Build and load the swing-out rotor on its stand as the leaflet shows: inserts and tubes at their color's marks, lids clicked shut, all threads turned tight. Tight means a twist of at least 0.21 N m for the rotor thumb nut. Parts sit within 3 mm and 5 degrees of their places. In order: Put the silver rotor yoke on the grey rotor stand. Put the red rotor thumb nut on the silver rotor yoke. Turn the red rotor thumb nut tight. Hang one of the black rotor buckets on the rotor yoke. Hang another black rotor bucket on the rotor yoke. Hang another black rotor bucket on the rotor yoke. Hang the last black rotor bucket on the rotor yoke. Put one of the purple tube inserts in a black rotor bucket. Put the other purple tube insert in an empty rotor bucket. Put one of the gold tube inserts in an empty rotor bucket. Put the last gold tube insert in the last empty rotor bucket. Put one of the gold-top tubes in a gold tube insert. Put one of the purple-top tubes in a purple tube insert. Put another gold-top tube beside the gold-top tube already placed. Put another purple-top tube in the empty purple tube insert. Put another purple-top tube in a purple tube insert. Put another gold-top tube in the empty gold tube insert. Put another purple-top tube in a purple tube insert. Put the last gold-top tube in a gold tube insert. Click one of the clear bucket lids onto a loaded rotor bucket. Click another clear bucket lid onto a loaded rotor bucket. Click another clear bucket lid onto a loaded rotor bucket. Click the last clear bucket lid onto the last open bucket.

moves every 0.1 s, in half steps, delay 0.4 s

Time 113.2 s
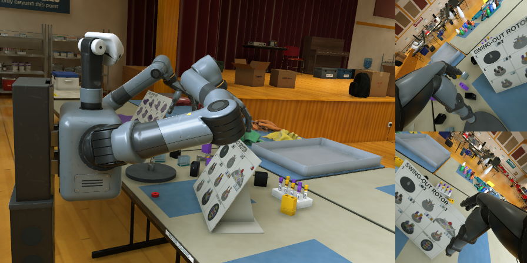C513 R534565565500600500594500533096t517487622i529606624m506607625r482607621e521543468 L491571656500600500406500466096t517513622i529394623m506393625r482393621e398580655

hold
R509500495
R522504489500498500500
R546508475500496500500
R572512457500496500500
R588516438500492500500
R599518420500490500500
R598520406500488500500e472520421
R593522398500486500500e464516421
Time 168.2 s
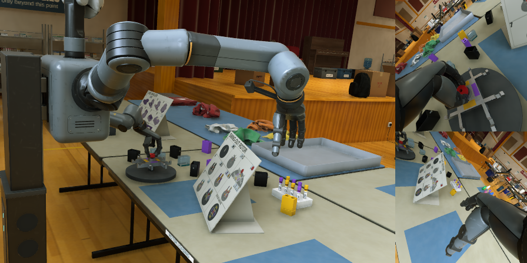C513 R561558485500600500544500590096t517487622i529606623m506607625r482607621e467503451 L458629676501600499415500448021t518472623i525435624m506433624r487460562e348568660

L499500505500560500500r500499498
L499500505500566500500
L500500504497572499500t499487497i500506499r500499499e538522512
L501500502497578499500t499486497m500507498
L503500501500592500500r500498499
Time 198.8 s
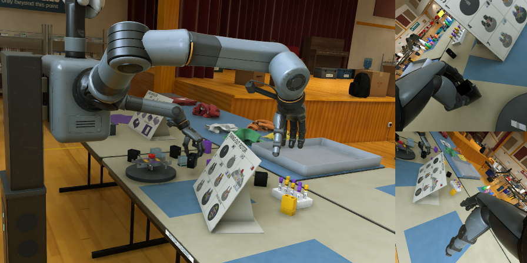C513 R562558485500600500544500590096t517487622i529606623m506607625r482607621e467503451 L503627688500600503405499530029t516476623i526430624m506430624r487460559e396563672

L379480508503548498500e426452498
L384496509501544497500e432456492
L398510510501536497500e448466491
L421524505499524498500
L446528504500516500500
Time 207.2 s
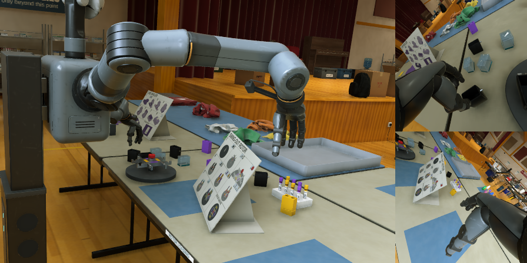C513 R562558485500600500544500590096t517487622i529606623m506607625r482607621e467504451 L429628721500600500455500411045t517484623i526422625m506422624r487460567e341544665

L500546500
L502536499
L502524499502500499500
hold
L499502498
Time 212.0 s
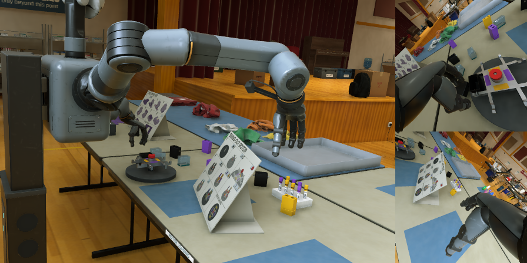C513 R562558485500600500544500590096t517487622i529606623m506607625r482607621e467503451 L438622693503600499442501419052t517487624i527418625m506418625r487460567e338540663

L492522537501476490500
L496512524501486495500
L498504513
hold
hold
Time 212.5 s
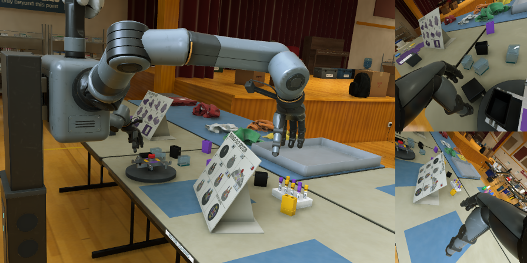C513 R562558485500600500544500590096t517487622i529606623m506607625r482607621e467503451 L435632710523597498493500400072t517497624i528409625m506409625r487460567e339562658

L503510501502496499500
L504522500500492500500e513520499
L509532499500492500500e518524499
L512538500500494500500e520528498
L510536501
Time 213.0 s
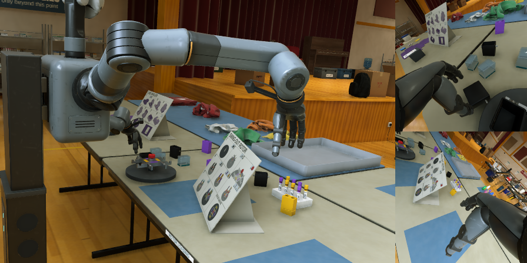C513 R562558485500600500544500590096t517487622i529606623m506607625r482607621e467503451 L435634713525597500499500400072t517498624i528409625m506409625r487460567e340565657

L509532499
L506522499
L504514500
hold
hold
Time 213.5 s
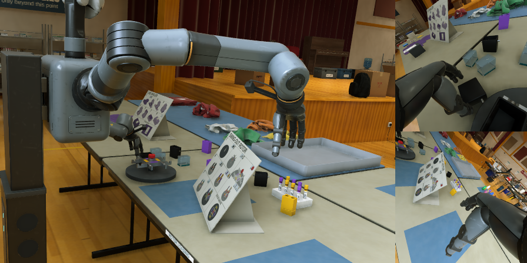C513 R562558485500600500544500590096t517487622i529606623m506607625r482607621e467503451 L437643714525597502505500400072t517498624i528409625m506409625r487460567e345573656

hold
Lt500494500i499506500m500505500
Lt500489500i499511500m500511500
Lt500488500i499512500m500512500
Lt500494500i499506500m500507500
Lt501490500i500504500m500503499r500500499
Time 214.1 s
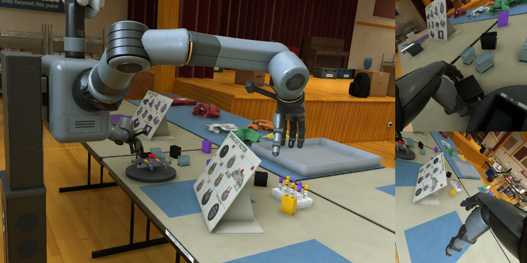C513 R562558485500600500544500590096t517487622i529606623m506607625r482607621e467503451 L438646714525597502505501400071t517497624i528409625m506409625r487460567e346574656

Lt502473496i499511499m500510497r500500497
Lt504459489i499519497m500518495
Lt504459489i498520497m500519495r500500497
L500494500t504457487i498525495m500523493r500500497
L500480500t504458487r500500497
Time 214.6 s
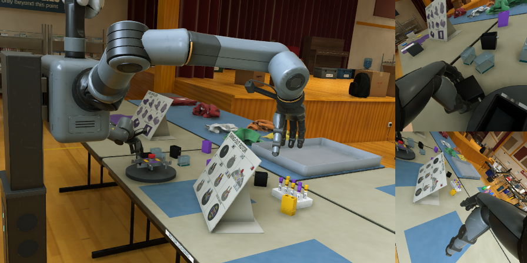C513 R562558485500600500544500590096t517487622i529606623m506607625r482607621e467503451 L438646714525597502505501400053t517488624i527418625m506418625r487460565e346574656

L500454500500502493500r500500497
L499426498501506483500r500500497
L501404490502512468500t505459488i498523496m500522494e444448489
L508390481499516456500t505462489i498522496m500521495r500499498e436448475
L517388471498520445500t505464490i498520496m500519495e440470459
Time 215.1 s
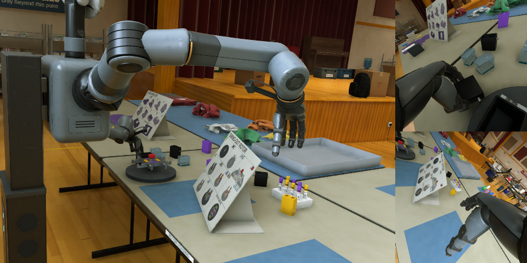C513 R562558486500600500544500590096t517487622i529606623m506607625r482607621e467503451 L438643714526597502505500400051t515486624i527419625m506418624r487460561e345573656

L528400462494522440500t505466492i498519497r500499499e449496449
L538414451492524437500t505467492m500517496r500499499e466522448
L548428443489524434500t505468492i499518497r500499499e484542449
L555442437486522434500r500499499e501556455
L560456429484524435500e517566462
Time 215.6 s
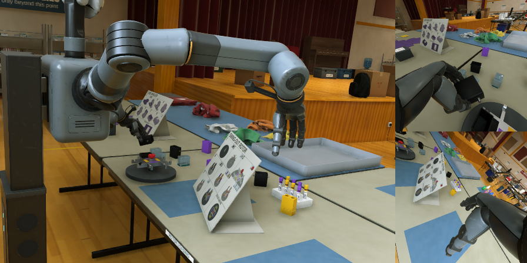C513 R561558485500600500544500590096t517487622i529606623m506607625r482607621e467503451 L442615708560580495490500400051t515487624i527419625m506419625r487459558e331562651

L568472422481524437500t504463490i498520496m500518495
L574484418477524439500t504461489i498521496m500519495r500499500
L577492414476522444500
L575502415477520451500
L569508424482516462500
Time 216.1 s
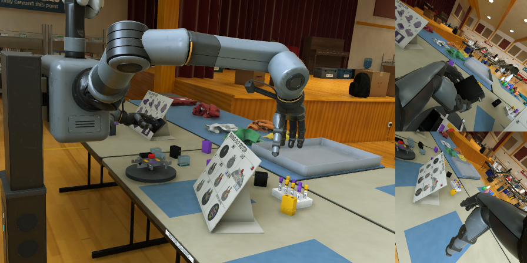C513 R561558485500600500544500590096t517487622i529606623m506607625r482607621e467503451 L458597690590531470468500405052t517487624i527419625m506419625r486458557e328573638

L557510436486512473500e556546480
L541510452490508483500t505463490i498520496
L525508468494506490500
L513504483497502495500
Lt504464491i498519497m500518496
